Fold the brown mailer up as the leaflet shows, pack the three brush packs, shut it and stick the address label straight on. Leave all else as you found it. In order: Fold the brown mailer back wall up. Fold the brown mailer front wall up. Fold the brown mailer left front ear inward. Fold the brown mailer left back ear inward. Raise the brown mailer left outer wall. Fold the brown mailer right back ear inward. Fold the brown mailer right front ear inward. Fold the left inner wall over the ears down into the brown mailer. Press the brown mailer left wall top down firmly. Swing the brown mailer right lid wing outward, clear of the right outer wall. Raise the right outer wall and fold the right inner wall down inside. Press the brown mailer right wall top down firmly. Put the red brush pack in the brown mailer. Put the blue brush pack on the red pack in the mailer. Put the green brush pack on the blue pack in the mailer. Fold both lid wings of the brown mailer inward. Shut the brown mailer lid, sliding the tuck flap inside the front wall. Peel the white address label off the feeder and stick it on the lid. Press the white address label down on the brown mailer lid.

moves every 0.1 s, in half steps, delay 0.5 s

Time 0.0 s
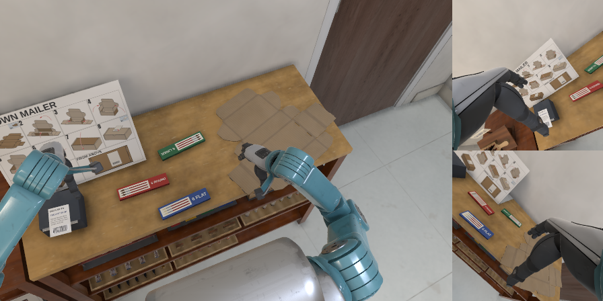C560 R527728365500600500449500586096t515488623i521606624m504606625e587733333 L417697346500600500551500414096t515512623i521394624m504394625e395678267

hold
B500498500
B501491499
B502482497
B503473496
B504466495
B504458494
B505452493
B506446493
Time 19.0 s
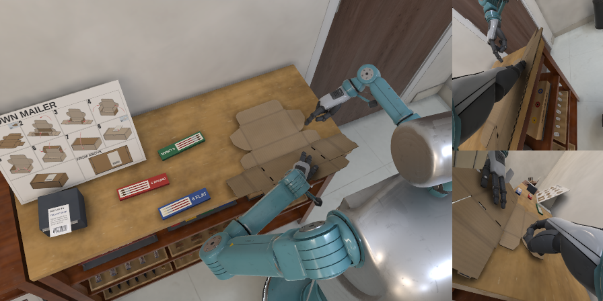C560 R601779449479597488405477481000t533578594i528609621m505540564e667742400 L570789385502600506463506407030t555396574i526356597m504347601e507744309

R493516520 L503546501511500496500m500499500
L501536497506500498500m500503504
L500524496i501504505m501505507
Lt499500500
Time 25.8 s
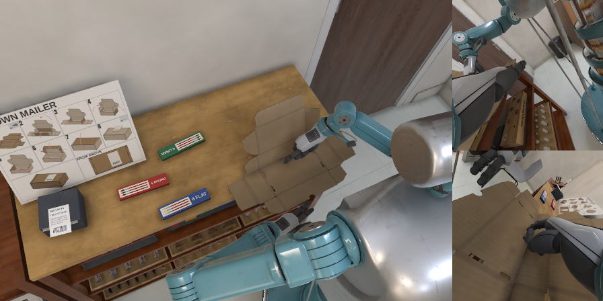C560 R575785414494599514408500460000t533578595i529609622m505540564e661750388 L562801350519597517427526436030t556396574i527356597m505346602e489721290

R494512507e499492513 L507536495500496500500
R495510510e501488519 L507536495500494500500
R498510511e500490517 L506530498
L504516499
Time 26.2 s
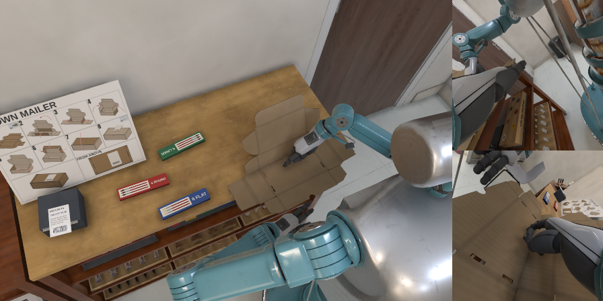C560 R574788413492599514410499457000t533578595i529609622m505540564e660751388 L563803350519597517428526436030t556396574i527356597m505346602e490723289

hold
Ri498497501
L498500501
Ri497496501
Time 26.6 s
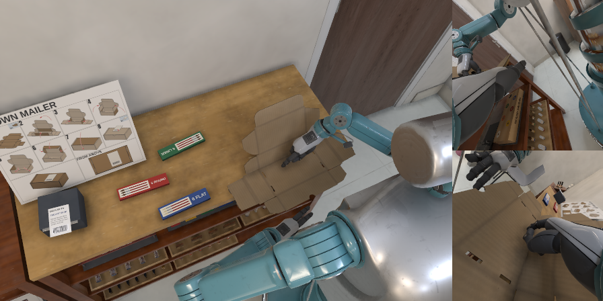C560 R573789414491599513411498455000t533578595i530612621m505540564e660749391 L564811349519597518430526433030t556396574i527356597m505346602e495729286

hold
Ri497495502 L498502501
Ri497496502
L499500503
Ri497494502
Ri497494502
R500508506
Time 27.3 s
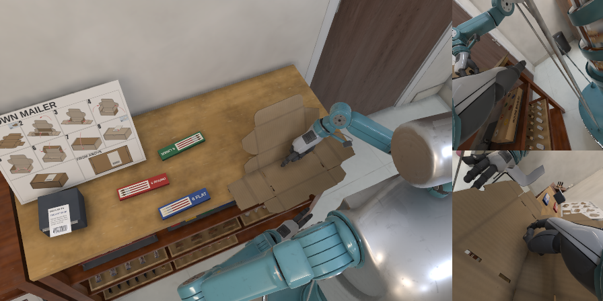C560 R573789414491599512411498455000t533578595i530612620m505540564e660749391 L564812349518597518430526433030t556396574i527356597m505346602e495729286

R496504517i497494503
R491500527i497493503
R487498533
R485500534503502497500
R495494515i500497501
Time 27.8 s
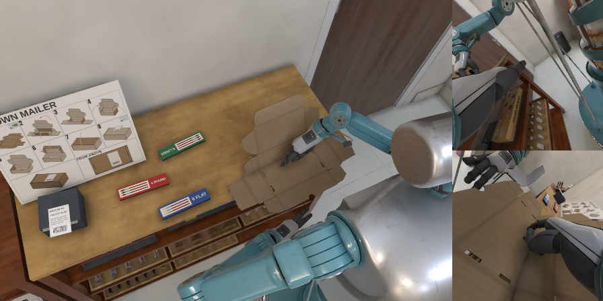C560 R573789414491599512411498455000t533578595i529611620m505540564e660749391 L564812349518597518430526433030t556396574i527356597m505346602e495729286

R508488488
R517490472i501501500
R518498469i502504499
R512512480i502504498
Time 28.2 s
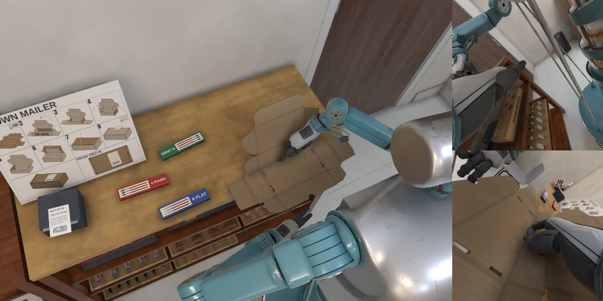C560 R570788419492599513410499455000t533578595i527608622m505540564e657747393 L564812349518597518430526433030t556396574i527356597m505346602e495729286

R503522492
R502518499
hold
hold
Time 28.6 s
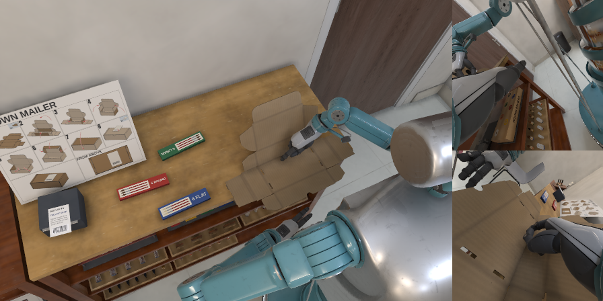C560 R573786416493599514410500456000t533578595i527607623m505540564e660748393 L564812349518597518430526433030t556396574i527356597m505346602e495729286

hold
R501512497 L487496522500502500500
R500516496501502497500 L477490545500504500500
R500522496500504496500i501499501 L477482552
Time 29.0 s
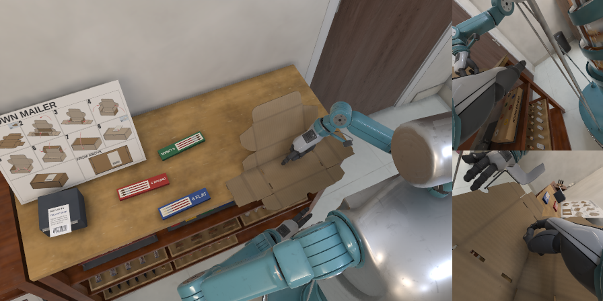C560 R573788415492599514410499456000t533578595i528610621m505540564e661748392 L564812349518597518430526433030t556396574i527356597m505346602e495729286

R502524495i502499501 L488474541498498501500
L500462517496490501500
L507448502497484503500
Ri503496502 L511438496494482507500m498499498e500492466
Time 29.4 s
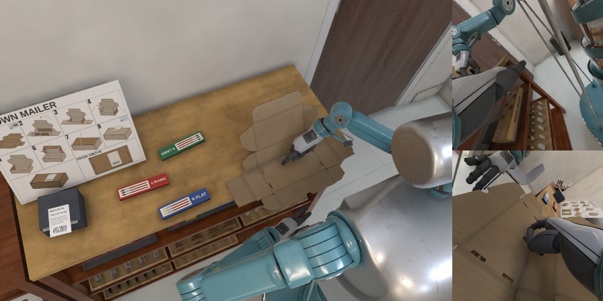C560 R573788415491599513410497457000t533578595i528610621m505540564e661749391 L562811354518597518429526434030t556396574i527356597m505346602e493728292

Ri503495502 L510434498490480508500m498499498e497490480
R502524495505500490500 L505434507488478509500m497498497
Ri504495502 L499434520485478510500
Ri504494502 L494442534483478511500
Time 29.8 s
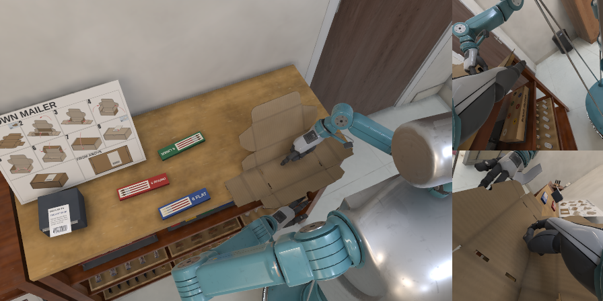C560 R573789415490599512409496458000t533578595i527613620m505540564e662749390 L561804358516597517433523430029t556396574i527356597m506348603e491725292

Ri504493502 L487452545485480510500m497496496
Ri504493503 L484472547488486507500m497496495
Ri504491503 L482492548493490505500m494493492
Ri505490503 L479508546m493493493
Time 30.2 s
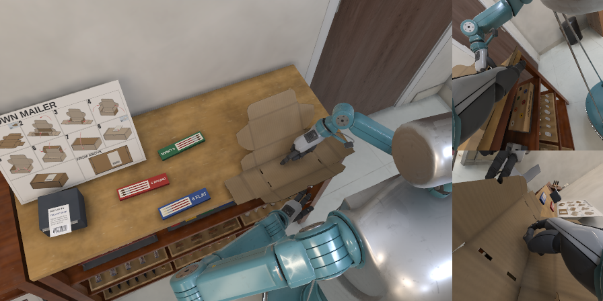C560 R573788415489599512409494459000t533578595i527614620m505540564e662749390 L562791358506599509443511419028t556396574i527356597m506349605e491724291

Ri506491503 L478516543m492492491
Ri505490503 L478522538m491492491
Ri505489503 L481524535m490493491
L487516522m489495494
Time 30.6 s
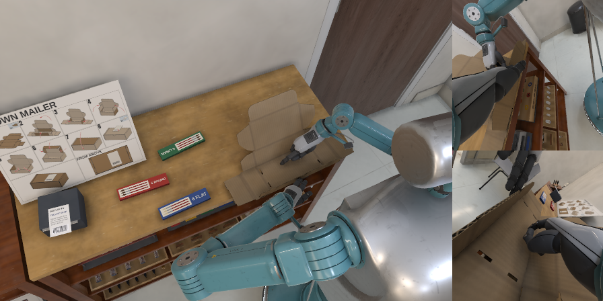C560 R573789415489599512409495459000t533578595i527613620m505540564e662749390 L560785365500600499450499413026t556396574i527356597m511353608e491727300

Ri505489503 L489510511m488497496
Ri505489504 L490508508m487498498
Ri505488504 L493504505m486500499
L500492489496496501500m486502502
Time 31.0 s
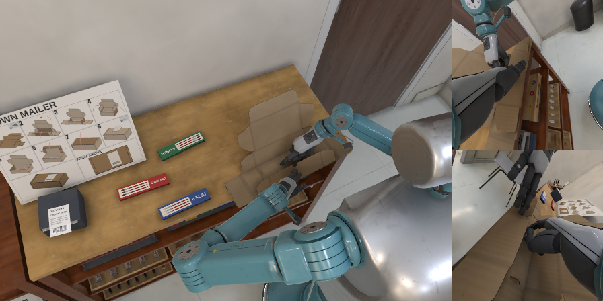C560 R573789415490599513409496459000t533578595i528612620m505540564e662749390 L557788373500600501450501413031t556396574i527356597m511343597e492727303

Ri505487504 L506480472496498501500m485505507
L507480457498502501500m491508509
L499486451499506498500m492508510
L486498446502512495500
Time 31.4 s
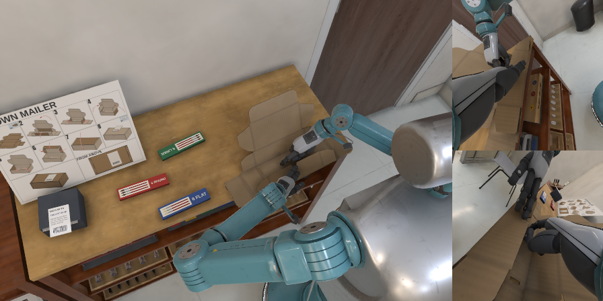C560 R573789415490599513409496460000t533578595i528612621m505540564e662749390 L556788373500600502450502413033t556396574i527356597m509340593e492727303

Ri503486504 L476510443508516493500
L466522438510520492500m498505506
L466524440512522491500m502503503
Ri501485504 L477516462508512493500m507500501
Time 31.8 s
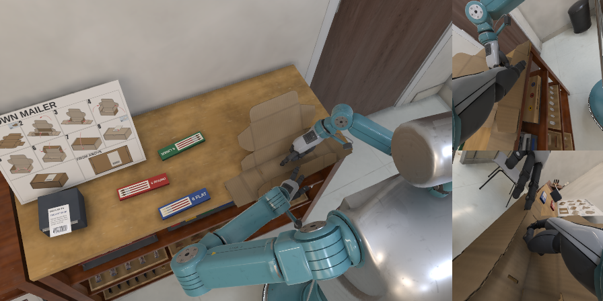C560 R573789415489599512409495459000t533578595i530612621m505540564e662749390 L558784366501600502447503415031t556396574i527356597m497343597e490724298

Lm509498499
Ri501484504 Lm508498498
Ri500484504
hold
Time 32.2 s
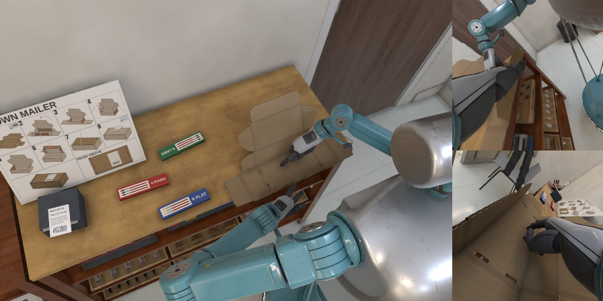C560 R573789414489599512409495459000t533578595i531612621m505540564e661749390 L552787353507599510435512425029t556396574i527356597m494349603e486712286

hold
Ri500483505
Ri500483505
hold
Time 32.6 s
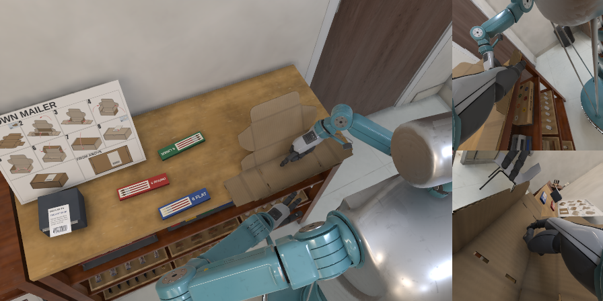C560 R573789414489599512409495459000t533578595i531611620m505540564e661749390 L551788352509599511435514426030t556396574i527356597m503347603e485710284

Ri499483505
Ri499482505
hold
Lt500500501i500502502m501501501
Lt500505507i501508508m501522517
Ri500482505 Lt496512514i502520517m501579520
Lt488518517i502525519m501608483
Ri499481505 Lt478520513i502520514m501586446
Lt482514507m501538447
Lt489508502i500508504
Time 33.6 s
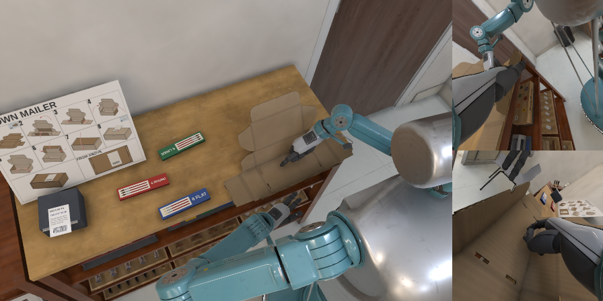C560 R573789414489599512409495459000t533578595i529611621m505540564e661749390 L551788352509599511435514425027t556397576i527359599m504352606e485710284

Li499507503m500500493
Lt500502501m500499494
Ri500481505 L493502503500504500500t500502501i500502501
L477502507499510498500
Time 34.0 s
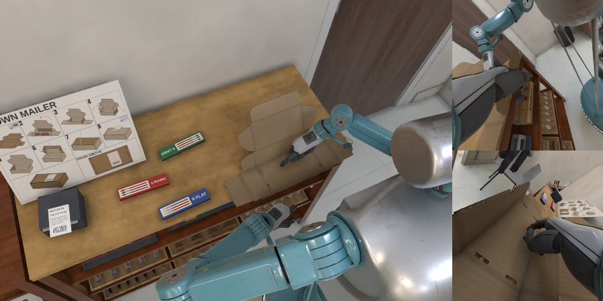C560 R573789414489599512409495458000t533578595i529611621m505540564e661749390 L551788352509599511435514425000t536418594i529384618m506461574e485710284

Ri500480505 L467500508501514497500t500501500
L462500512501514497500
L462500512501514497500e484462530
Ri499480504 L462500512501514497500e487466528
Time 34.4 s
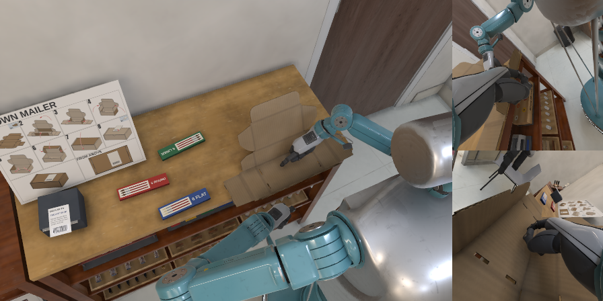C560 R573789414489599512409495458000t533578595i529611621m505540564e661749390 L551788352509599511434514426000t533421595i529390621m506460565e485710284

L462500512502512499500e493476515
L467500508502512499500
L469500510501512497500
L468500512501512497500
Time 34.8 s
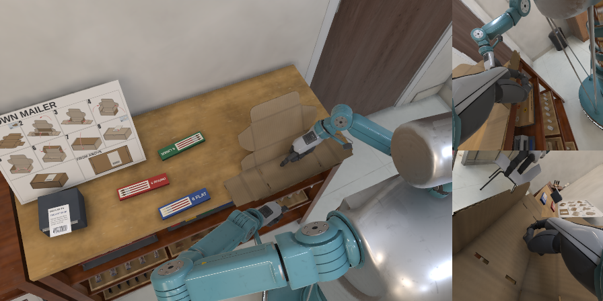C560 R573789414489599512409495458000t533578595i529610621m505540564e661749390 L544788353512599510428515433000t533422595i529390621m506460564e483705287

L468500512501514497500
L460502518501518497500
L453506529503524497500
Ri500480505 L473512540503520497500
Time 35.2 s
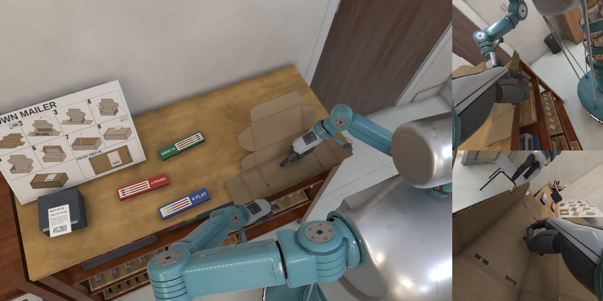C560 R572789414489599512409495458000t533578595i529610621m505540564e661749390 L536788355514598511422517440000t533422595i529390621m506460564e481700290

L501518547500512500500
R510522505 L500510551500506500500
L485498555500504500500
Ri500480505 L484492558
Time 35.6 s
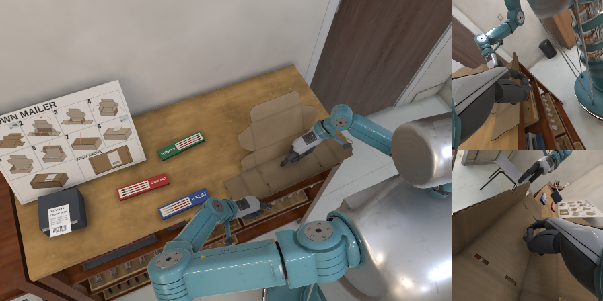C560 R572789414489599512409495458000t533578595i529610621m505540564e661749390 L527788359517598510415520452000t533422595i529390621m506460564e481702292

L498490561501502502500
L518494557501504502500i499500500
L534496549500504500500
L547498533i498499500e507504540
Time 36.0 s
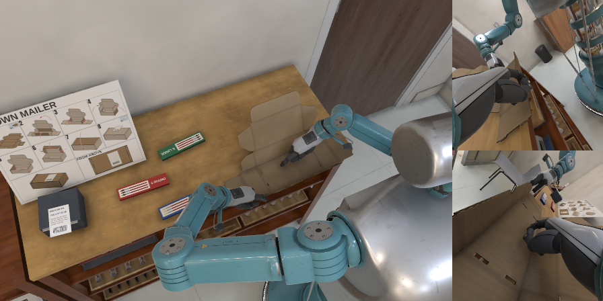C560 R572789414489599512409495458000t533578595i529610621m505540564e661749390 L526790370519598509412521458000t533422595i529390621m506460564e482707302

L555502515
L555508498i499498499
Ri499481505 L548512486
L529510487
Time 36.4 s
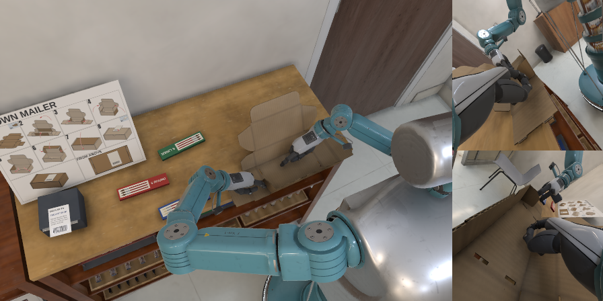C560 R572789414489599512409495458000t533578595i529610621m505540564e661749390 L528788380519598509411521460000t533422595i530391622m506460564e483709309

L509504495i501498499
L479494506
L448486516
L431486505i501500500
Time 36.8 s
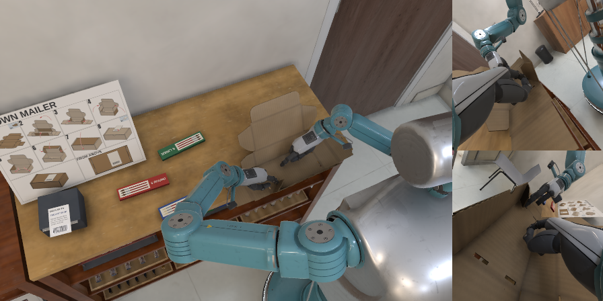C560 R572789414489599512409495458000t533578595i529610621m505540564e661749390 L540789382519598509411521460000t533422595i527391622m506460564e485710315

Ri499481504 L429490487i501501500
L418490482498494501500i501501501e490482468
L407488491498488501500e490480474
L405490519500488500500
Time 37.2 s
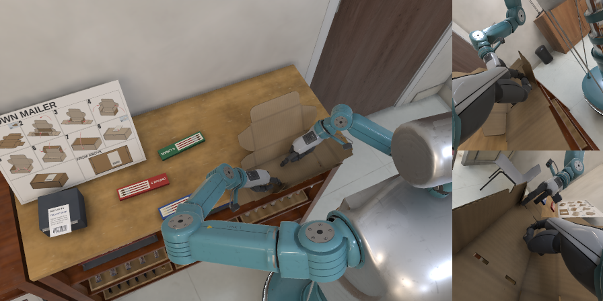C560 R572789414489599512409495458000t533578595i529610622m505540564e661749390 L536788382519598509411521460000t533422595i528389621m506460564e484710314

L409496548
Ri500482504 L430504574
L455512590
L499522582499502503500
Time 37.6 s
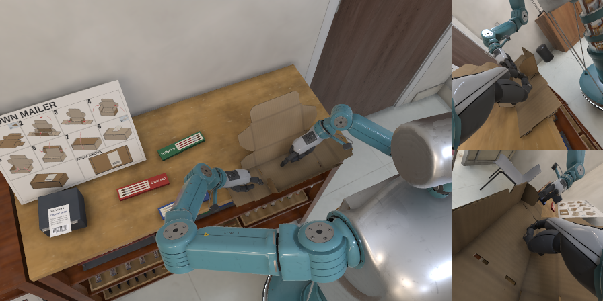C560 R572789414489599512409495458000t533578595i529609621m505540564e661749390 L518785380518598509412521456000t533422595i529389621m506460564e482707308

L538532560499504503500e533522569
L547526523501506502500e514508527
L539508485
L536494459501496502500i500499499
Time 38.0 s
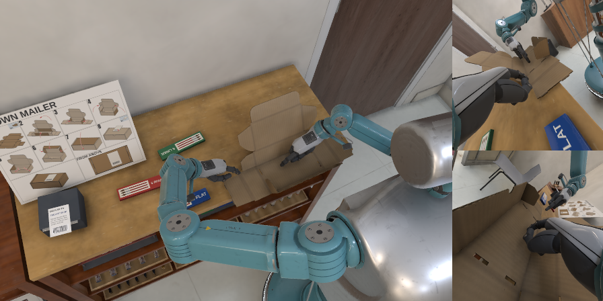C560 R572789414489599512409495458000t533578595i528609621m505540564e661749390 L504785391519598510414522454000t533422595i529390622m506460564e484709315

L541488450500490500500
L551486459500482500500
L562488472500476500500
L566492494499476498500i501499500
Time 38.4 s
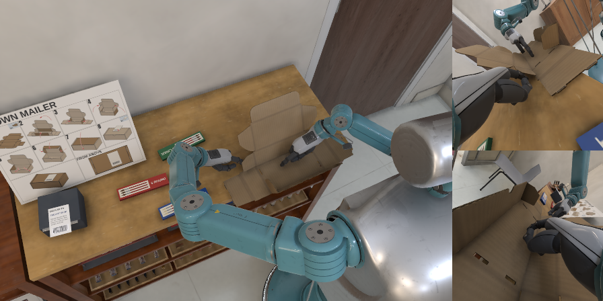C560 R572789414489599512409495458000t533578595i529610621m505540564e661749390 L511790399519598510412521457000t533422595i529390622m506460564e489714327

L562498517499480498500e499490513
L550508536499480498500e507496534
L532516544502480499500e511504539
Ri500482505 L515514533502486499500i500498499
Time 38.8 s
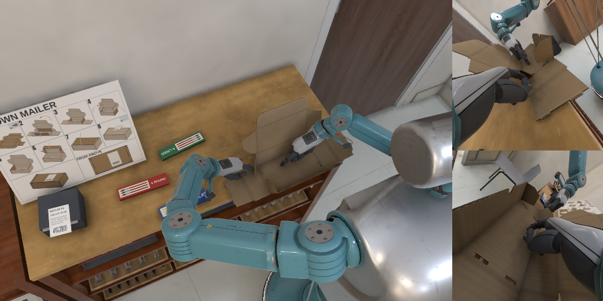C560 R572789414489599512409495458000t533578595i529610621m505540564e661749390 L521788390516598512418520446000t533422595i528391621m506460564e484709314

L505506513500496500500
L490494485500506500500
L477482462500514500500
L458482458500518500500
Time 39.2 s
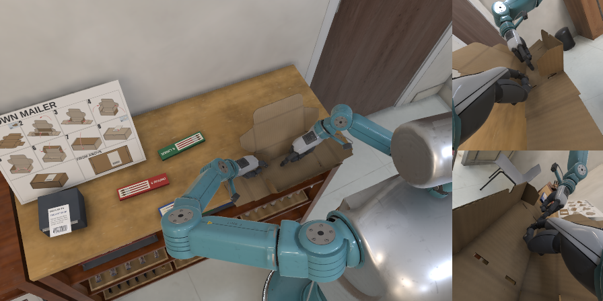C560 R572789414489599512409495458000t533578595i529610621m505540564e661749390 L531788395515598514427521435000t533422595i529391622m506460564e484708317

L443488468500518500500i499501500
L434492472498520501500
L433490470500522500500e495492487
L446488454503514497500
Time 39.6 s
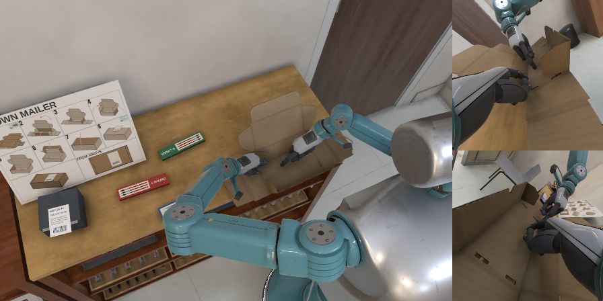C560 R573789414489599512409495458000t533578595i529610621m505540564e661749390 L530788394516598514426521436000t533422595i529389621m506460564e484708316

Ri499482504 L464486434505500492500
L481484415506486489500
L491484409508474488500
L498488428507476491500
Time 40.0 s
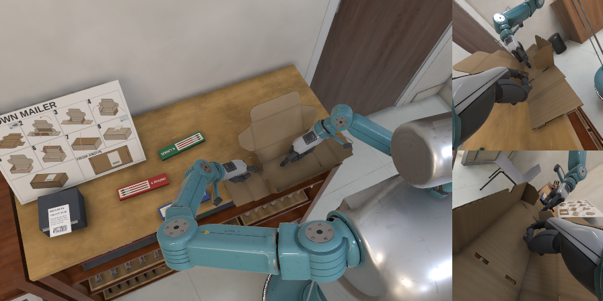C560 R572789414489599512409495458000t533578595i529610622m505540564e661749390 L517785386517598512417521448000t533422595i528390621m506460564e483707310

L498494456503486492500
L498496473502492495500
Ri500482504 L500496477502492495500
L499496475502492495500
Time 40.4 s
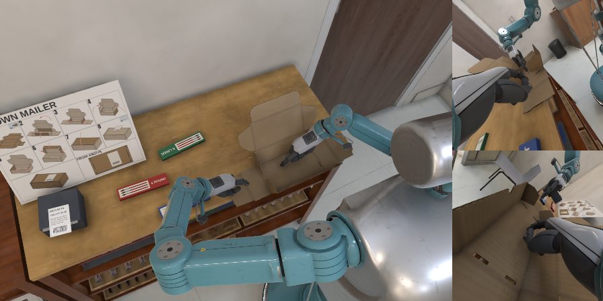C560 R572789414489599512409495458000t533578595i529609621m505540564e661749390 L512781370523596519424529442000t533422595i528390621m506460564e481702292

L501498474502492495500
L499498475503492497500
L499496481501494497500
L499498492
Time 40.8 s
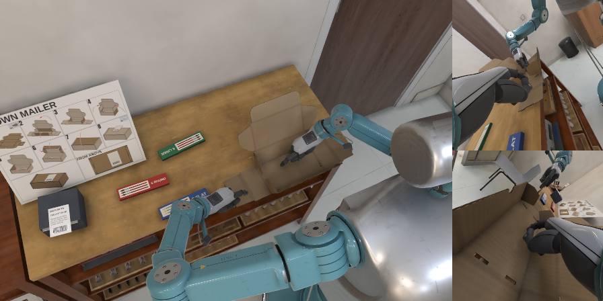C560 R572789414489599512409495458000t533578595i529610621m505540564e661749390 L512780362524594524430534437000t533422595i528390621m506460564e482698283

hold
hold
hold
Lt500502503i500499500m500500501
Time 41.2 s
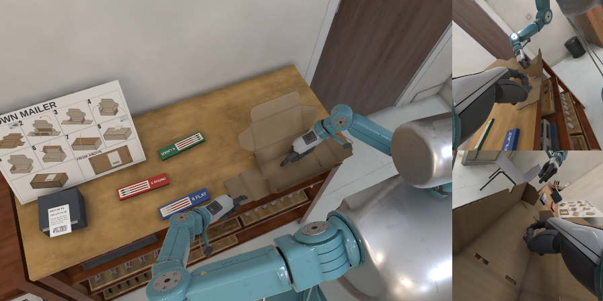C560 R572789414489599512409495458000t533578595i529610621m505540564e661749390 L512779357525593527435537434000t533422595i528390621m506460564e483696279

Lt500518518i499494497m500499513
Lt497560532i496487492m499480540
Lt488591520i494484489m499440549
Lt484591498i494487489m499419532
Lt487557487i496492493m499433507
Ri500483505 Lt494532484m500465494
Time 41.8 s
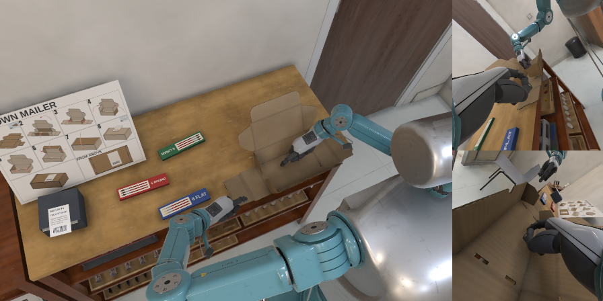C560 R572789414489599512409495458000t533578595i529610621m505540564e661749390 L512779356526593527435537434000t533423596i528389621m506460565e483695278

Lt498514490m500483493
hold
hold
L504504500
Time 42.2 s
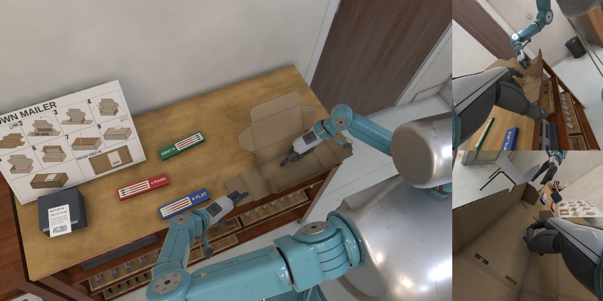C560 R572789414489599512409495458000t533578595i529610621m505540564e661749390 L512779356526593527435537434096t524504624i523374611m504410617e483695278

L509508501502498499500t499500498
Ri500483504 L510510498501494497500t498500499
L510512494501494497500
L511512496502494499500
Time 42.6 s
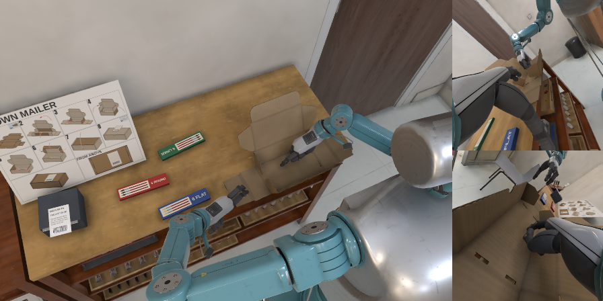C560 R573789414489599512409495458000t533578595i529610622m505540564e661749390 L512779356526593527435537434096t517536609i521371607m504370609e483695278

L510512498502494499500
L509510496502494499500
L509510496502494499500
Ri500482504 L511512496501494497500
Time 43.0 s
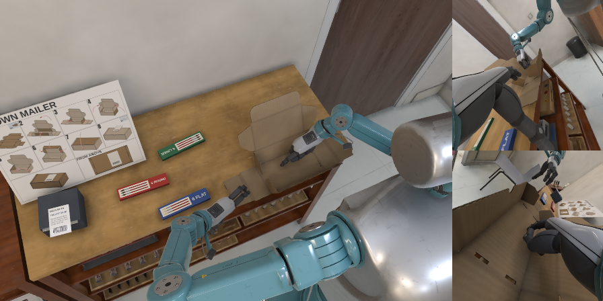C560 R573789414489599512409495458000t533578595i529610622m505540564e661749390 L514780356526592528437538432096t516536607i521371607m504369608e484697277

L511512496501494497500
L511512496502494499500
L511512496502494499500
L517518494504490499500
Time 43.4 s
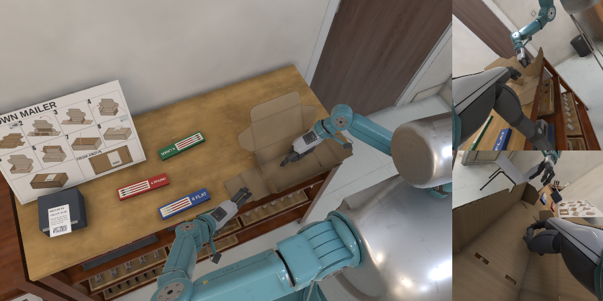C560 R573789414489599512409495458000t533578595i529610621m505540564e661749390 L516783355525592530440540430096t515536607i521371607m504369608e486700274

Ri499483504 L539538485507480495500e550562447
L553560477510472494500e585594425
L550570481509472495500e601600434
L538576492507478495500e598594460
